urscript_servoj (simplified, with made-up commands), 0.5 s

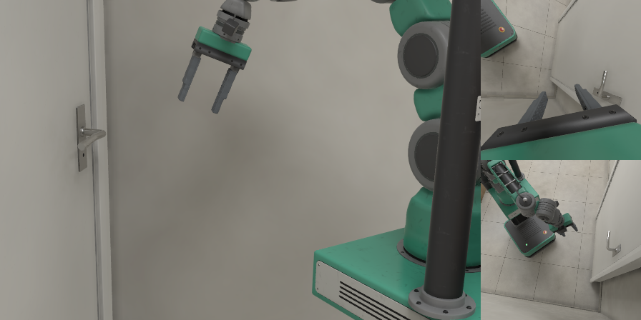R joints -1 18 9 73 -40 61 61, 617 142 1115, 20 31 -93, 32 87 36, 65. Torso joints 524. Camera -626 880 1383, 80 -54 -26, -56 -83 2
servoj([-0.0216, 0.3174, 0.1536, 1.2798, -0.6953, 1.0698, 1.0580])
rq_move(103)
set_torso([0.524])

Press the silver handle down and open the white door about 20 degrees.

servoj([-0.1784, 0.4121, 0.1831, 1.2250, -0.5342, 0.7493, 1.2638])
